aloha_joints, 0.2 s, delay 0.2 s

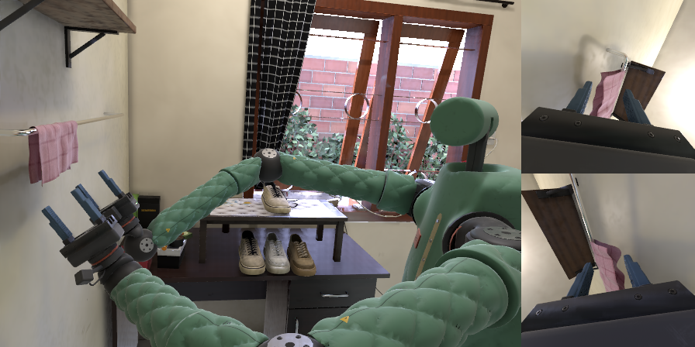R joints 100 5 -120 69 -48 -85 54, 1015 156 1237, 54 18 82, 78 25 -57, 56. L joints 87 49 -97 94 -62 -83 28, 954 344 1236, 55 17 82, -78 -25 57, 56. Torso joints 628. Base. Camera 466 980 1457, 14 -97 -19, -99 -15 6
[1.525, 0.854, -1.694, 1.632, -1.085, -1.442, 0.488, 0.51, 1.750, 0.086, -2.093, 1.203, -0.835, -1.482, 0.945, 0.51, 0.628, 0.000, 0.000, 0.000]

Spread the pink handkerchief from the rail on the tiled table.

[1.534, 0.844, -1.683, 1.620, -1.074, -1.425, 0.481, 0.33, 1.761, 0.082, -2.077, 1.193, -0.829, -1.458, 0.942, 0.32, 0.628, 0.000, 0.000, 0.001]
